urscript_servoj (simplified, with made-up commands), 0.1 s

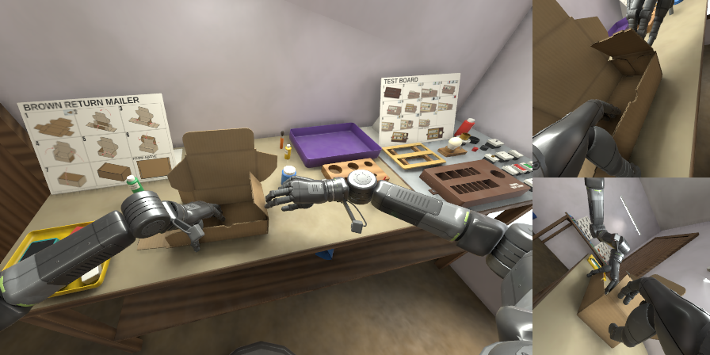R joints 49 63 -60 103 148 -39 -103, 457 -148 84, 34 59 -73, -4 79 62, 47, tips 16 21 124, 23 86 126, 6 80 125, -10 40 64, -21 39 57. L joints 59 39 -67 111 52 -64 28, 457 58 18, -5 -5 -100, -76 65 1, 96, tips 15 7 123, 21 -105 124, 4 -106 125, -13 -106 122, -28 -104 102. Torso joints 248. Base. Camera 113 -21 540, 70 -18 -69, -23 -97 2
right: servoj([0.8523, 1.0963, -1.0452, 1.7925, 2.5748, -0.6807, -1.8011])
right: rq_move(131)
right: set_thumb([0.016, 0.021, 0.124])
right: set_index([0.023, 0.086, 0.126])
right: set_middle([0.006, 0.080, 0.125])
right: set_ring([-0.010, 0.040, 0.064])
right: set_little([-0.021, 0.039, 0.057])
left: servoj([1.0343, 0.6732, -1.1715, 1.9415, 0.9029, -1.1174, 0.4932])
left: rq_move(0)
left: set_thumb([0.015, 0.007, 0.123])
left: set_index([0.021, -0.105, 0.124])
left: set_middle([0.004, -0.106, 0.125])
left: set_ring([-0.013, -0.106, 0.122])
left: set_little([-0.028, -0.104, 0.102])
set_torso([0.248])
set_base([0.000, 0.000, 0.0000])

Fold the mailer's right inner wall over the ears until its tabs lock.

right: servoj([0.8547, 1.0084, -1.0545, 1.8105, 2.4864, -0.6049, -1.7320])
right: rq_move(91)
right: set_thumb([0.015, 0.009, 0.124])
right: set_index([0.024, 0.084, 0.125])
right: set_middle([0.006, 0.085, 0.126])
right: set_ring([-0.010, 0.040, 0.067])
right: set_little([-0.022, 0.039, 0.060])
left: servoj([1.0367, 0.6571, -1.1921, 1.9049, 0.9485, -1.1468, 0.4706])
left: rq_move(33)
left: set_thumb([0.015, 0.006, 0.123])
left: set_index([0.021, -0.106, 0.124])
left: set_middle([0.007, -0.090, 0.128])
left: set_little([-0.028, -0.104, 0.103])
